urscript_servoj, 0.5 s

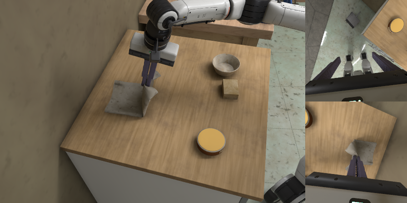R joints 92 58 -75 61 -107 96 -48, 566 -540 100, 17 -15 -97, 73 -64 23, 3. L joints 118 8 -90 91 -62 93 -96, 371 -31 179, 0 0 -100, 0 -100 0, 128. Torso joints 333. Camera 799 13 730, -26 -58 -77, -88 47 -6
servoj([1.6058, 1.0073, -1.3029, 1.0641, -1.8611, 1.6731, -0.8402]) # right
rq_move(248) # right
servoj([2.0682, 0.1393, -1.5700, 1.5894, -1.0768, 1.6288, -1.6763]) # left
rq_move(0) # left
set_torso([0.333])

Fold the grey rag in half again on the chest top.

servoj([1.5250, 0.9507, -1.3282, 0.9129, -1.9861, 1.3768, -0.8964]) # right
rq_move(255) # right
